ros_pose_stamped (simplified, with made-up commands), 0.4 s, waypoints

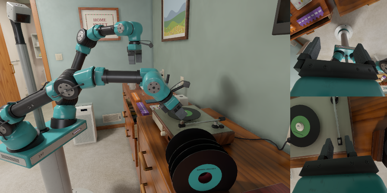R 916 -21 171, 55 34 -76, 54 -84 0, 34. L 590 258 370, 0 0 -100, 0 -100 0, 94. Camera 1009 -700 461, -34 89 -30, 94 34 -3
right_pose: {position: {x: 0.9160, y: -0.0213, z: 0.1710}, orientation: {x: -0.901, y: -0.265, z: -0.330, w: 0.094}}
right_gripper: {position: 0.0345}
left_pose: {position: {x: 0.5898, y: 0.2585, z: 0.3703}, orientation: {x: 1.000, y: 0.000, z: 0.000, w: 0.000}}
left_gripper: {position: 0.0940}

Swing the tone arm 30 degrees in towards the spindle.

right_pose: {position: {x: 0.9259, y: -0.0146, z: 0.1560}, orientation: {x: -0.901, y: -0.264, z: -0.330, w: 0.095}}
right_gripper: {position: 0.0245}
